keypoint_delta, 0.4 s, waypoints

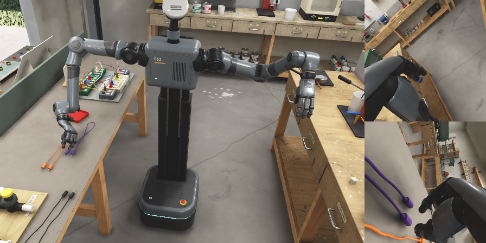R -561 1012 1213, -19 72 -66, 86 -20 -47, 9, tips 17 28 123, 25 64 125, 6 44 75, -13 40 67. L 569 698 1170, 0 100 0, 13 0 99, 96, tips 17 13 122, 29 -106 123, 6 -107 125, -18 -107 121. Base. Camera 1057, 3 56 83, 100 -5 0

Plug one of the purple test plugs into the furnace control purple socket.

R499510498505499496498500501t500500500i500500500m500499500r500501499 L500500500 B500500500
